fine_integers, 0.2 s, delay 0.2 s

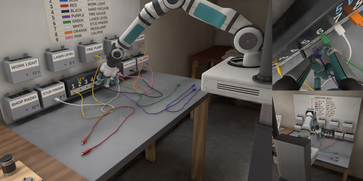R 814 149 78, 56 -1 -83, -83 -1 -56, 39, tips 0 28 99, 14 -2 146, 16 22 109, -16 22 108, -15 -2 146. Base. Camera -191 1038 526, 60 -71 -36, -78 -63 -5
81415,14854,7799,-18853,18840,-5979,3883,0,2825,9948,1438,-188,14601,1598,2169,10861,-1613,2170,10828,-1467,-187,14591,0,0,0

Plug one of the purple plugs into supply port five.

82583,14887,7661,-18881,18767,-5803,3888,0,2824,10023,188,-68,13940,1597,2176,10867,-1614,2179,10832,-258,-74,13938,6,0,0
